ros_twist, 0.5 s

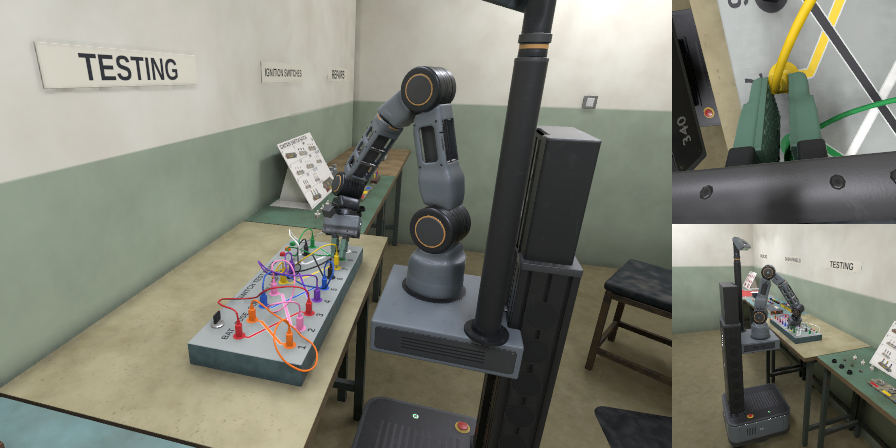R 316 -10 84, -2 50 -87, 100 4 0, 11. Base. Camera 35 958 532, 27 -90 -34, -96 -29 2

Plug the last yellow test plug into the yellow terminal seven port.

twist: {linear: {x: 0.000, y: -0.001, z: -0.026}, angular: {x: 0.00, y: 0.00, z: 0.00}}
gripper: {position: 0.000}
cmd_vel: {linear: {x: 0.000, y: 0.000}, angular: {z: 0.000}}
